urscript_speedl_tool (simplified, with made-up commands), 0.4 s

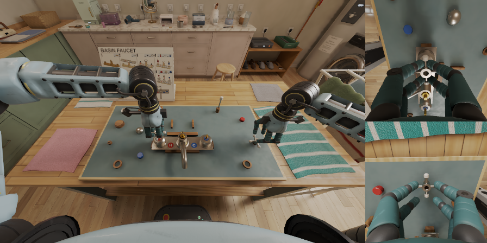R 340 450 279, 0 100 0, -1 0 -100, 28, tips 19 -22 131, 19 22 131, -19 22 131, -19 -22 131. L -102 401 270, 0 100 0, 0 0 100, 2, tips 18 8 131, 19 -10 131, -19 -9 130, -19 10 130. Base. Head 0 51. Camera 534, 0 78 63, 100 0 0

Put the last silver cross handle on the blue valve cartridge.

right: speedl(in_tool([-0.004, 0.002, 0.067, 0.00, 0.00, 0.00]), a=5)
right: rq_move(191)
right: set_thumb([0.000, 0.000, 0.000])
right: set_index([0.000, 0.000, 0.000])
right: set_middle([0.000, 0.000, 0.000])
right: set_ring([0.000, 0.000, 0.000])
left: speedl(in_tool([-0.002, 0.000, 0.014, 0.00, 0.00, 0.00]), a=5)
left: rq_move(255)
left: set_thumb([0.000, 0.000, 0.000])
left: set_index([0.000, 0.000, 0.000])
left: set_middle([0.000, 0.000, 0.000])
left: set_ring([0.000, 0.000, 0.000])
set_base([0.000, 0.000, 0.000])
set_head([0.00, 0.00])
